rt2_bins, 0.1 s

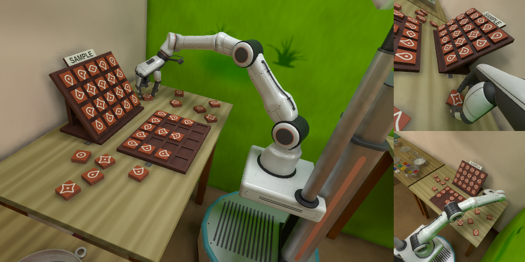R 763 -133 28, 3 2 -100, 63 77 3, 26, tips 21 33 176, 22 98 178, 9 62 102, -14 57 90, -30 56 82. Base. Camera 229 924 602, 19 -82 -55, -94 -31 14

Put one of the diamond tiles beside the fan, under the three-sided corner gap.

0 128 128 136 128 128 126 237 128 128 128 128 127 127 128 128 126 128 128 126 128 129 126 128 128 128
